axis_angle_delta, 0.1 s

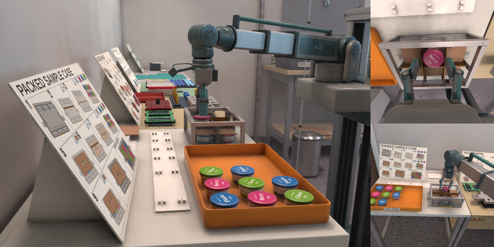R 662 331 106, 0 0 -100, 0 -100 0, 60. Camera 832 1409 328, -11 -97 -24, -99 11 0

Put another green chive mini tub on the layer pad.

position: 0.5 5.0 2.1; rotation: 0.01 0.00 1.00 4.6
